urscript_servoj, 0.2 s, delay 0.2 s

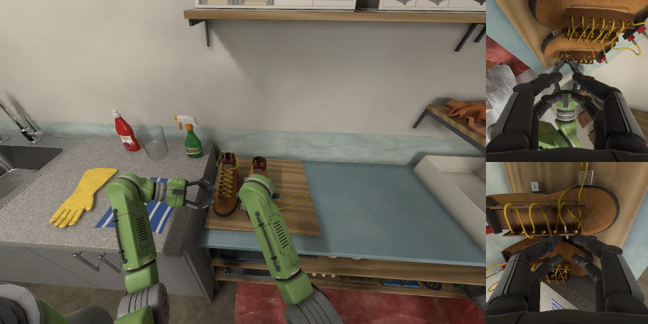R joints -28 -10 57 77 24 -111 -123, 567 13 135, 56 7 -83, -83 -4 -56, 16, tips 18 -15 146, 18 17 146, -18 15 146, -18 -15 147. L joints 24 3 25 101 122 -138 -131, 512 153 208, 34 -83 -45, 83 3 56, 14, tips 18 15 147, 18 -15 147, -18 -15 146, -18 15 147. Torso joints 673. Base. Camera 115 15 728, 74 4 -67, 6 -100 1
servoj([-0.4920, -0.1773, 0.9912, 1.3400, 0.4267, -1.9288, -2.1437]) # right
rq_move(223) # right
set_thumb([0.018, -0.015, 0.146]) # right
set_index([0.018, 0.017, 0.146]) # right
set_middle([-0.018, 0.015, 0.146]) # right
set_ring([-0.018, -0.015, 0.147]) # right
servoj([0.4214, 0.0541, 0.4361, 1.7625, 2.1274, -2.4139, -2.2897]) # left
rq_move(226) # left
set_thumb([0.018, 0.015, 0.147]) # left
set_index([0.018, -0.015, 0.147]) # left
set_middle([-0.018, -0.015, 0.146]) # left
set_ring([-0.018, 0.015, 0.147]) # left
set_torso([0.673])
set_base([0.000, 0.000, 0.0000])

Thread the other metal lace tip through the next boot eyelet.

servoj([-0.6403, -0.0238, 0.9285, 1.1561, 0.1872, -2.0111, -1.9629]) # right
rq_move(224) # right
set_index([0.018, 0.016, 0.146]) # right
servoj([0.4203, 0.0538, 0.4362, 1.7633, 2.1262, -2.4130, -2.2897]) # left
rq_move(227) # left
set_thumb([0.018, 0.015, 0.146]) # left
set_middle([-0.018, -0.014, 0.146]) # left
set_base([0.000, 0.000, -0.0001])
